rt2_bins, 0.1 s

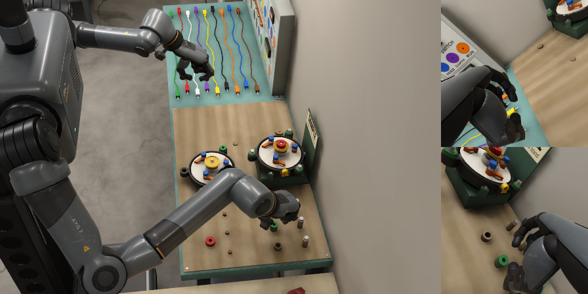R 595 -186 48, 0 0 -100, 86 51 0, 14, tips 17 25 107, 26 67 109, 6 44 74, -13 40 66. L 425 300 117, 0 0 -100, -100 -1 0, 9, tips 17 -28 108, 25 -64 109, 6 -44 75, -13 -40 66. Base. Camera 367 -922 1148, 7 67 -74, 99 -10 1

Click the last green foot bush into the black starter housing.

0 129 129 120 128 128 128 218 128 128 128 128 128 128 128 128 128 128 128 128 128 128 128 128 128 128 232 128 128 128 128 128 128 128 128 128 128 128 128 128 128 128
